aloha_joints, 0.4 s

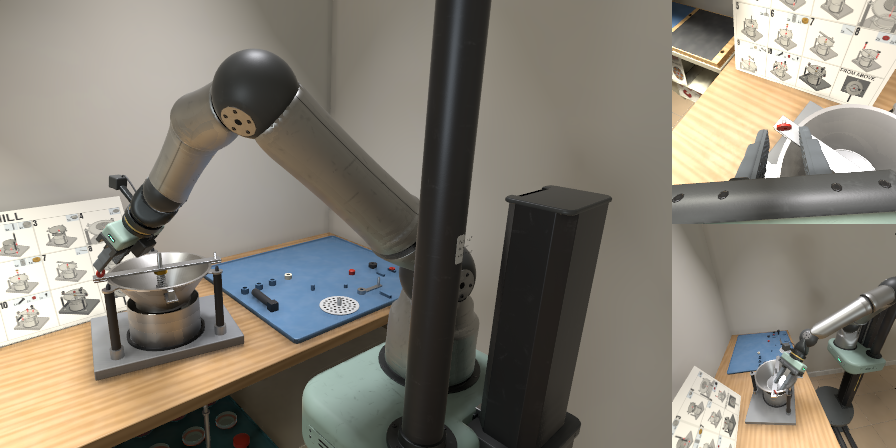R joints -80 44 -63 110 102 29 -77, 578 339 222, 61 34 -71, 49 -87 0, 32. Torso joints 590. Base. Camera -352 550 567, 72 -63 -29, -65 -76 2
[-1.388, 0.764, -1.099, 1.917, 1.772, 0.514, -1.348, 0.29, 0.590, 0.000, 0.000, 0.000]

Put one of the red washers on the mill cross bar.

[-1.349, 0.808, -1.070, 1.876, 1.803, 0.521, -1.353, 0.29, 0.590, 0.000, 0.000, 0.000]
